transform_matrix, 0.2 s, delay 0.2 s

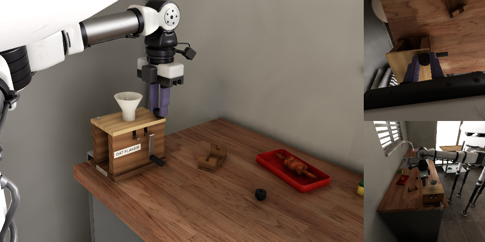R 857 33 959, 0 1 -100, -41 -91 -1, 22. Base. Camera 102 -248 1261, 89 26 -38, 30 -95 5
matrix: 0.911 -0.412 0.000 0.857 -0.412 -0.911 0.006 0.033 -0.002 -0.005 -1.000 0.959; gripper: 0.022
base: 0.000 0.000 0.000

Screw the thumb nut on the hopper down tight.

matrix: 0.155 -0.988 -0.006 0.856 -0.988 -0.155 -0.003 0.035 0.002 0.006 -1.000 0.959; gripper: 0.000
